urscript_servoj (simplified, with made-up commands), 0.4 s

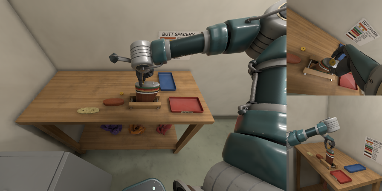R joints 124 43 -122 118 -110 77 -78, 539 -141 1001, 1 1 -100, 90 -44 0, 33, tips 15 23 124, 24 71 125, 6 71 125, -10 41 66, -21 39 59. Torso joints 646. Base. Head -18 48. Camera 137 -18 1365, 63 -21 -75, -30 -95 1
servoj([2.1690, 0.7572, -2.1243, 2.0621, -1.9145, 1.3439, -1.3640])
rq_move(167)
set_thumb([0.015, 0.023, 0.124])
set_index([0.024, 0.071, 0.125])
set_middle([0.006, 0.071, 0.125])
set_ring([-0.010, 0.041, 0.066])
set_little([-0.021, 0.039, 0.059])
set_torso([0.646])
set_base([0.000, 0.000, 0.0000])
set_head([-0.3075, 0.8376])

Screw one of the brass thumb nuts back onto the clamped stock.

servoj([2.1614, 0.9781, -2.1252, 2.0706, -1.8586, 0.9244, -2.1780])
rq_move(166)
set_index([0.024, 0.072, 0.125])
set_ring([-0.010, 0.040, 0.065])
set_base([0.000, 0.000, -0.0001])
set_head([-0.3058, 0.8370])
